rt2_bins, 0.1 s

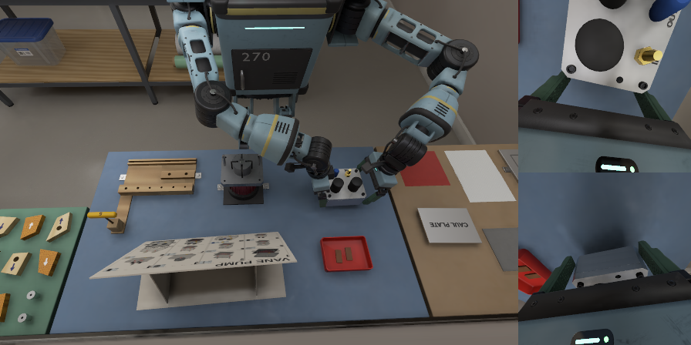R 485 145 877, 0 24 -97, -100 -1 -1, 107. L 483 290 880, 0 -25 -97, -100 -2 0, 107. Base. Camera 880 -94 1643, -52 5 -85, 6 100 2

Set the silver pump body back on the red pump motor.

0 128 127 135 128 128 128 18 128 126 135 128 128 128 17 128 128 128
